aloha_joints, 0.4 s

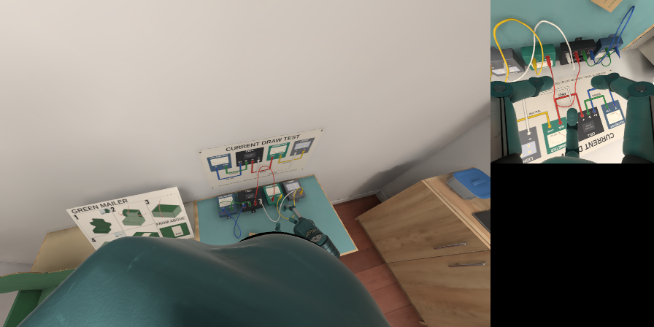R joints 31 -12 125 22 -91 -124, 365 9 183, 29 74 -61, -44 67 60, 62, tips 0 -39 146, 34 20 146, -34 20 146. Torso joints 802. Base. Head 31 54. Camera 92 38 887, 50 30 -81, 52 -85 0
[0.544, -0.202, 2.182, 0.381, -1.583, -2.165, 0.42, 0.000, -0.039, 0.146, 0.034, 0.020, 0.146, -0.034, 0.020, 0.146, 0.802, 0.000, 0.000, 0.000, 0.549, 0.949]

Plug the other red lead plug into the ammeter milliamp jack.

done
